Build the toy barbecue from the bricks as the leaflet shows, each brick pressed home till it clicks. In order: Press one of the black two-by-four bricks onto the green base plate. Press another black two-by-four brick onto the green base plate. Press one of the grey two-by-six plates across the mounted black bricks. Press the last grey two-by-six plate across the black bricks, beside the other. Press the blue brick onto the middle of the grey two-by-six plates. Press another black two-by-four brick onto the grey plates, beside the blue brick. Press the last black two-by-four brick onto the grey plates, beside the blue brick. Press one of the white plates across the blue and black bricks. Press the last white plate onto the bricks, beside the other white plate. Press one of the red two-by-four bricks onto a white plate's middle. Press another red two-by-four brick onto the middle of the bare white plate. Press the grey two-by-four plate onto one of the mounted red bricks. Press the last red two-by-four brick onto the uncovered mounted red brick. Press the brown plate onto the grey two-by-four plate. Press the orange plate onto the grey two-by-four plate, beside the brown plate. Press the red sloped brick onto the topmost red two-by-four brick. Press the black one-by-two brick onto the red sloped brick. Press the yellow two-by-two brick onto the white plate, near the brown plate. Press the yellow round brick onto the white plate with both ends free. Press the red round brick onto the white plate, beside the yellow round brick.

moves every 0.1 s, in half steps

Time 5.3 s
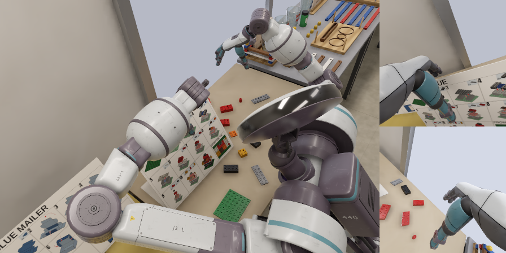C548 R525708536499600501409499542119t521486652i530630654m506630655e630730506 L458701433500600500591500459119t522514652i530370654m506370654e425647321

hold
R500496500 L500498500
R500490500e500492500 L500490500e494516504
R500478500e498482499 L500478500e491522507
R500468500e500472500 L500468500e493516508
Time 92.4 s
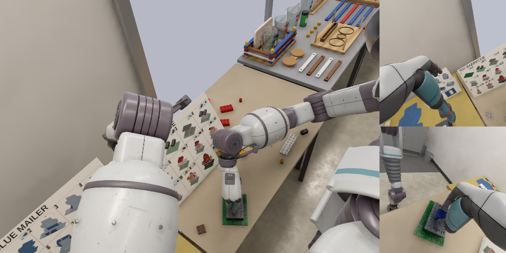C548 R508749374499600497486497401013t522534653i523580655m509554582e606711453 L449638352500600500577500436119t522514652i530370654m506370654e465618225

R500496500m500500497
R500494502500502500500m500501498
R500494502500508500500
R498496504500518500500
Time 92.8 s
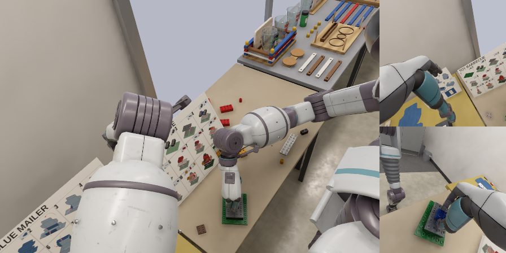C548 R508748375500600497483497402013t521534653i523580655m509555580e606711453 L449638352500600500577500436119t522514652i530370654m506370654e465618225

R496498504500530500500m500501499
R494500506500538500500
R494500508500542500500
R494500508500536500500
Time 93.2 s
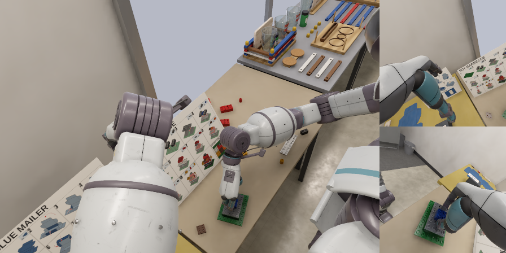C548 R507747376499600497458497409014t521534653i523580655m509556579e612714452 L449638352500600500577500436119t522514652i530370654m506370654e465618225

R496500504500526500500
R498500500502514502500
hold
hold
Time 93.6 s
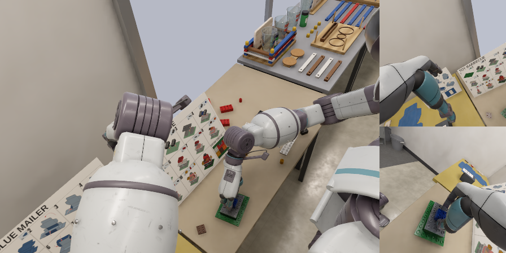C548 R507748376499600498450498413014t521534653i523580655m509556579e615715451 L449638352500600500577500436119t522514652i530370654m506370654e465618225

hold
hold
R500502500
R500504500
R500506500
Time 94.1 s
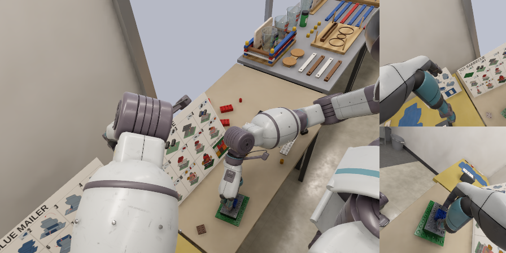C548 R507748376498600498450498413014t521534653i523580655m509556579e616715451 L449638352500600500577500436119t522514652i530370654m506370654e465618225

Rt501508498i501491498
R500502500t500503499i500497499
Rt500499500i500501500
hold
Ri500501500
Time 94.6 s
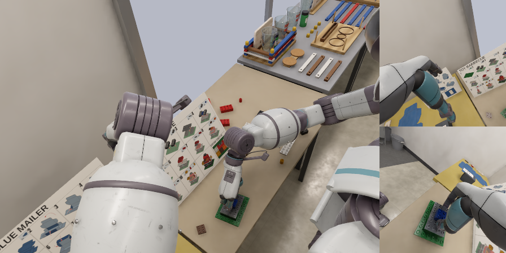C548 R507749376498600498450498413017t521532653i523582655m509556579e616715451 L449638352500600500577500436119t522514652i530370654m506370654e465618225

Rt500499500i500501500
Rt500497500i499503500
Rt500494500i499506500m500499504
Rt500495500m500499508
Rt500498500m500498509
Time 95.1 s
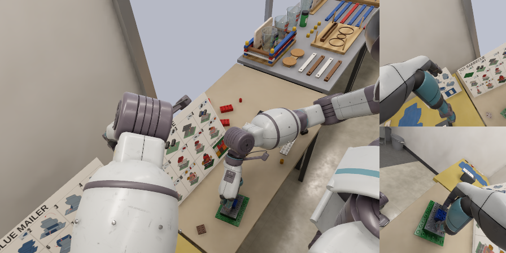C548 R507749376498600498450498413024t521527653i522588655m509554584e616715451 L449638352500600500577500436119t522514652i530370654m506370654e465618225

Rm500500508
Rm500500503
Rm500500503
R500498500m500500503
R500496500
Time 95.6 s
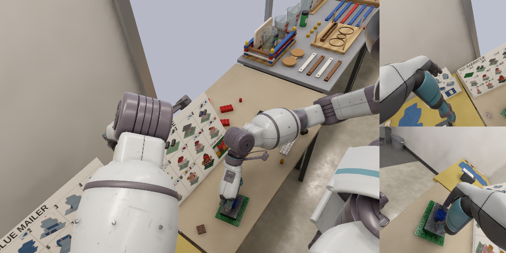C548 R507748376498600498450498413024t521527653i522589655m509554591e616715451 L449638352500600500577500436119t522514652i530370654m506370654e465618225

R500490502
R502480502t500498500i500502500
R505462512500504500500t500495500i499505500
R510450527500510500500t500492500i499509500
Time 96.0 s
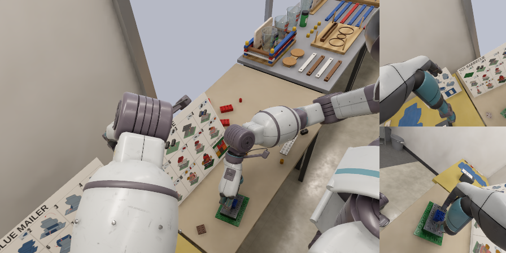C548 R507744377498600498450498414026t521525653i522591655m509554592e615714452 L449638352500600500577500436119t522514652i530370654m506370654e465618225

R523460555500522498500t500489500i499510500
R537480578498534498500t500489500i500511500
R548496603498542500500t500490500i500509500
R553500615500546500500
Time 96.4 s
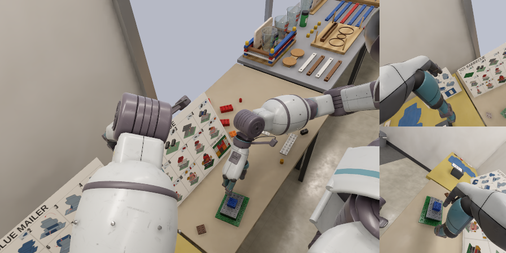C548 R513739391498600498433497426045t521513653i521603655m509554592e630710458 L449638352500600500577500436119t522514652i530370654m506370654e465618225

R555500621502548500500e627468520
R555500621502550500500
R553502621502550500500
R553502621502550498500
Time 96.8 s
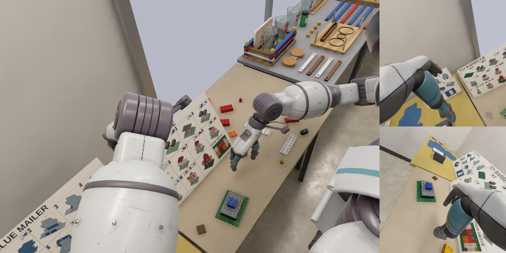C548 R524739416498600499412497453049t521510653i521606655m509554592e654703462 L449638352500600500577500436119t522514652i530370654m506370654e465618225

R553502621500550498500
R555502621500550500500
R555502621502548500500
R555502621502548500500
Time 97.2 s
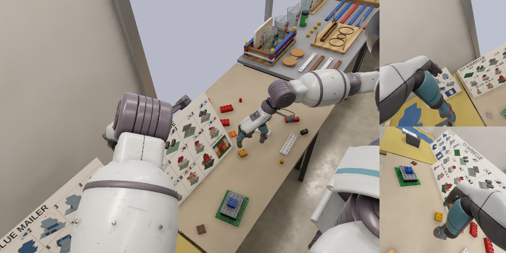C548 R535739441498600499401498486049t521510653i521606655m509554592e674692463 L449638352500600500577500436119t522514652i530370654m506370654e465618225

R553502621502550498500
R553502621502550498500
R553502621502550498500
R555506621502548500500
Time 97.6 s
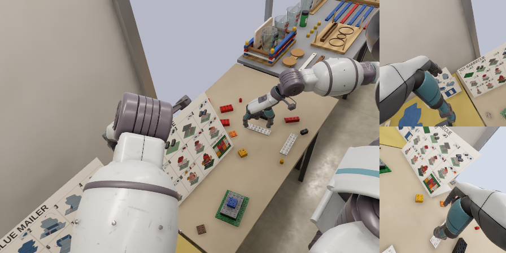C548 R546739465498600499402498520049t521510653i521606655m509554592e687682463 L449638352500600500577500436119t522514652i530370654m506370654e465618225

R555518619502548500500
R553532617502548498500
R544542601502542498500e518516475
R535544580502534498500
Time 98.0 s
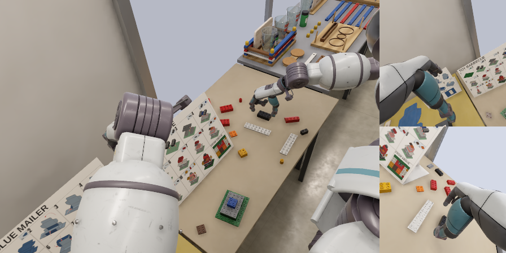C548 R556744488498600500413499550049t521510653i521606655m509554592e694679461 L449638352500600500577500436119t522514652i530370654m506370654e465618225

R523534549502522498500
R513522525502512498500
R504510508
hold
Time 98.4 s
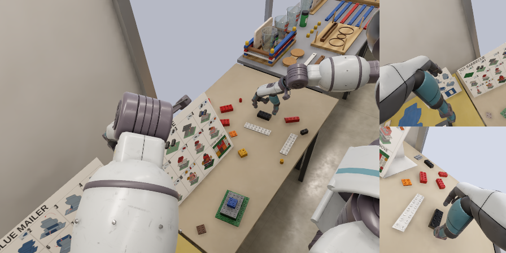C548 R560748495499600500419499559049t521510653i521606655m509554592e694682458 L449638352500600500577500436119t522514652i530370654m506370654e465618225

hold
hold
R500508500
R500514500
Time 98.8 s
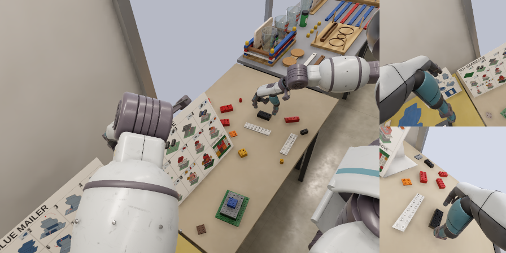C548 R560749495499600501419499559049t521510653i521606655m509554592e694682458 L449638352500600500577500436119t522514652i530370654m506370654e465618225

R500520500500502500500
R500522500
R500524500500502500500
R500520500t500504500i500499500
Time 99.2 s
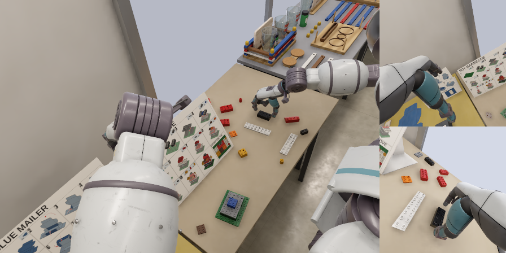C548 R560753495499600501420499559049t521510653i521606655m509554592e693685456 L449638352500600500577500436119t522514652i530370654m506370654e465618225

R500516500t500507500i500496500
R500510500
Rt500505500i500496500
Rt500504500i500496500
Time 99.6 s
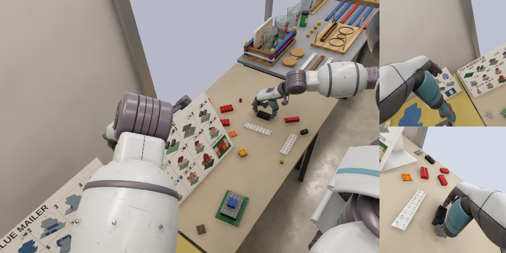C548 R560756495499600501420499560041t521516653i521602655m509554592e693686456 L449638352500600500577500436119t522514652i530370654m506370654e465618225

Rt500504500i500496500
Ri500495500
Rt501502500i501497500
Rt501509499i501490499m500500497
Rt501517498i502484498m500499496
R498496496t501518498i502482498
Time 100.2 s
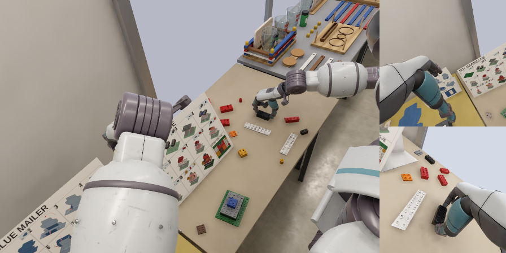C548 R560756495499600501420499560036t521519653i521598655m509554590e693686456 L449638352500600500577500436119t522514652i530370654m506370654e465618225

R497488490t501520497i502481497m500500496
R490468473t501520497i502480497m500500496
R477442449500498500500i502481497m500500496
R463428420500496500500m500500496
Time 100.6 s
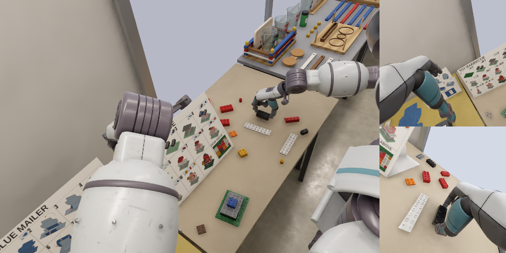C548 R557749490499600501419498559035t521519653i521597654m509553585e693686456 L449638352500600500577500436119t522514652i530370654m506370654e465618225

R454432393
R449454379500496498500m500500496
R445476375500494498500
R443494374498494500500
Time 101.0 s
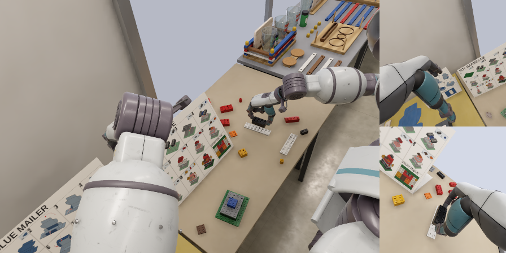C548 R548739467499600501418499557035t521519653i521597654m509554581e685695453 L449638352500600500577500436119t522514652i530370654m506370654e465618225

R445500375498494500500m500502498
R445500375e426576466
R445498375498494500500e420574461
R445500375498494498500e417574453
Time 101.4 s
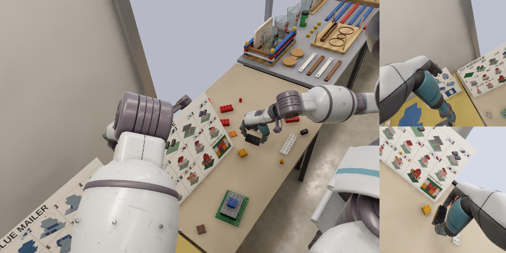C548 R537739442499600500416499554036t521519653i521597654m509555579e671711446 L449638352500600500577500436119t522514652i530370654m506370654e465618225

R445500375498494500500e413570445
R445500373500496500500e409566443
R448502373500496500500
R445498375500494500500
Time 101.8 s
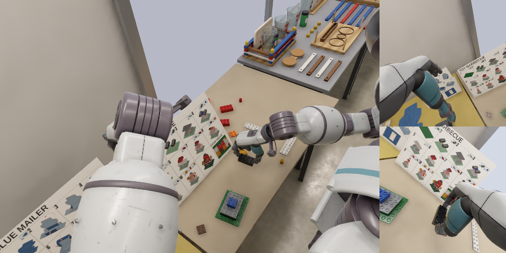C548 R526740417499600500414499552036t521519653i521597654m509555579e653725434 L449638352500600500577500436119t522514652i530370654m506370654e465618225

R445500375498494498500
R449502381498494498500e414540433
R452506391e426532437
R463514416500496500500e449522451
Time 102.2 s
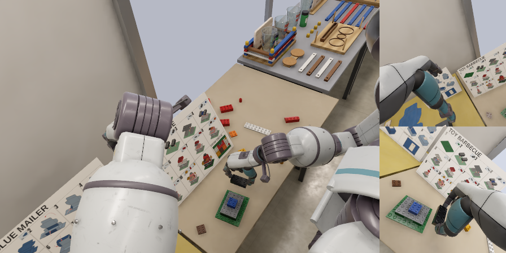C548 R515740393500600500413500549036t521519653i521597654m509555579e636733420 L449637352500600500577500436119t522514652i530370654m506370654e465618225

R477530443e478516465
R490532469e499508482
R497526490
R500514498500500502500
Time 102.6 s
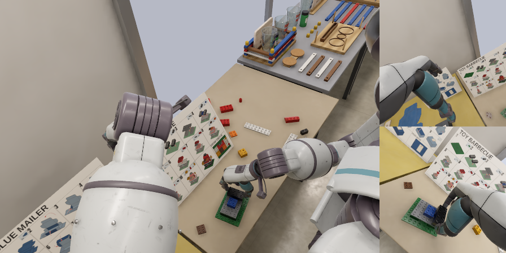C548 R512745384501600500412501547036t521519653i521597654m509555579e633736415 L449638352500600500577500436119t522514652i530370654m506370654e465618225

R500506502
hold
hold
R498502498498500500500
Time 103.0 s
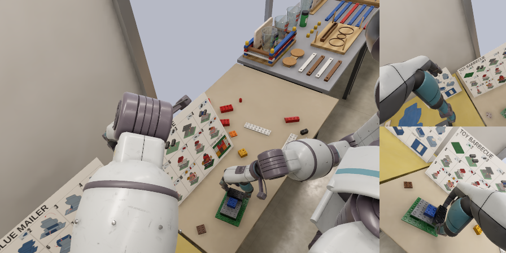C548 R512746385500600500412500547036t521519653i521597654m509555579e633735415 L449638352500600500577500436119t522514652i530370654m506370654e465618225

R496502498
R496502498498498498500
R496502500
R498504500
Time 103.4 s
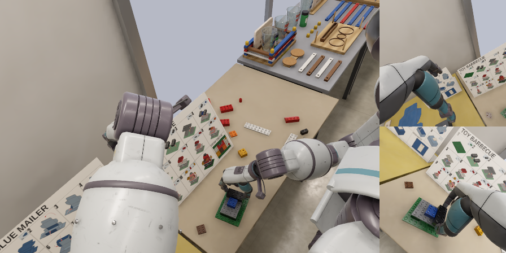C548 R511747384501600499412501547036t521519653i521597654m509555579e633736415 L449638352500600500577500436119t522514652i530370654m506370654e465618225

R500506498
R502506498
hold
R500506500
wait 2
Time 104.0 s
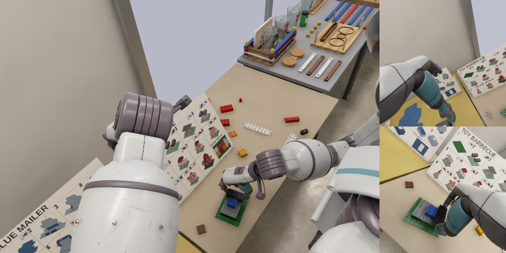C548 R511747384501600499412501547036t521520653i521597654m509555579e633736415 L449638352500600500577500436119t522514652i530370654m506370654e465618225

R500500500
R500494500
R500494500
hold
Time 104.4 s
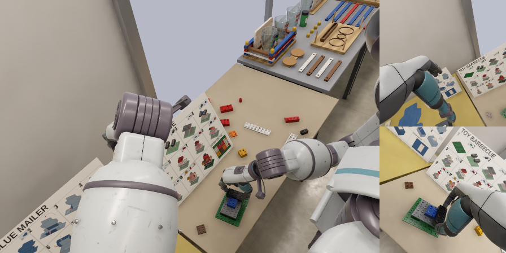C548 R511746384501600499412501547036t521520653i521597654m509555579e632736415 L449638352500600500577500436119t522514652i530370654m506370654e465618225

hold
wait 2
R500504498
R500506498
R502506500
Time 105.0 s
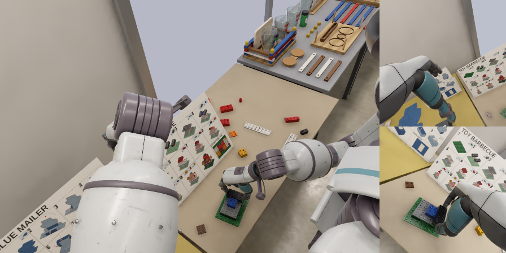C548 R511747384501600499412501547036t521520653i521597654m509555579e633736415 L449638352500600500577500436119t522514652i530370654m506370654e465618225

R500504502
R500504500
R500504500500502500500
hold
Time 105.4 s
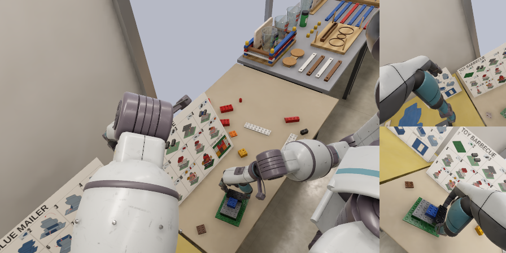C548 R511747384501600499412501547036t521520653i521597654m509555579e633736414 L449638352500600500577500436119t522514652i530370654m506370654e465618225

hold
R500510500t502524496i503477497
R500516500t504535492i505467493
R500522500t504536491i505466492
R500528500t504537491i505465492
